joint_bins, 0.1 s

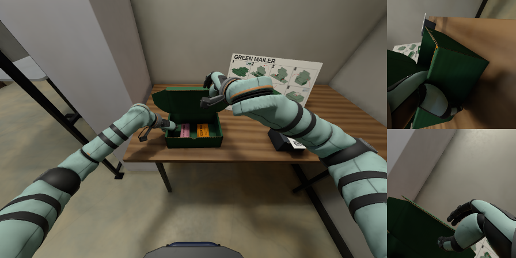R joints 75 45 -39 121 53 -98 105, 582 -45 1046, 49 32 -81, 85 0 52, 34, tips 13 16 104, 18 62 105, 3 63 105. L joints 58 38 -35 85 85 -72 -33, 628 113 798, 41 8 -91, -11 99 3, 9, tips 12 -26 104, 17 -47 105, 1 -48 106. Torso joints 166. Base. Head 0 34. Camera 199 0 1279, 68 0 -73, 0 -100 0

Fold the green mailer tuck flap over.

123 137 136 120 141 146 114 91 128 129 128 128 127 128 128 127 128 131 132 129 132 135 122 142 50 128 131 128 128 124 128 128 124 128 128 128 128 128 128 128
